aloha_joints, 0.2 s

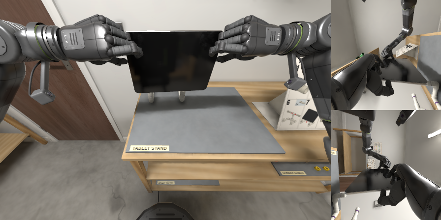R joints 82 50 -34 98 138 -65 -91, 485 -126 302, 52 75 -42, -62 66 41, 25, tips 19 19 106, 16 75 107, 6 44 75, -9 40 66, -21 39 60. L joints 85 52 -38 114 120 -48 -70, 465 81 305, 65 -63 -42, 48 78 -41, 26, tips 18 -18 106, 16 -75 108, 6 -44 74, -10 -40 66, -21 -39 60. Torso joints 178. Base. Head 0 35. Camera 167 0 411, 71 0 -70, 0 -100 0
[1.483, 0.911, -0.656, 1.991, 2.092, -0.839, -1.226, 0.27, 0.018, -0.018, 0.106, 0.016, -0.075, 0.108, 0.006, -0.044, 0.074, -0.010, -0.040, 0.066, -0.021, -0.039, 0.060, 1.439, 0.870, -0.591, 1.714, 2.400, -1.134, -1.587, 0.26, 0.019, 0.019, 0.106, 0.016, 0.075, 0.107, 0.006, 0.044, 0.075, -0.009, 0.040, 0.066, -0.021, 0.039, 0.060, 0.178, 0.000, 0.000, 0.000, 0.000, 0.610]

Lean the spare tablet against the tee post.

[1.485, 0.854, -0.666, 1.916, 2.097, -0.874, -1.281, 0.10, 0.018, -0.028, 0.104, 0.016, -0.074, 0.108, 0.006, -0.044, 0.074, -0.010, -0.040, 0.066, -0.021, -0.039, 0.060, 1.461, 0.825, -0.610, 1.656, 2.377, -1.148, -1.600, 0.11, 0.018, 0.028, 0.104, 0.016, 0.075, 0.107, 0.006, 0.044, 0.075, -0.009, 0.040, 0.066, -0.021, 0.039, 0.060, 0.178, 0.000, 0.000, 0.000, -0.002, 0.611]
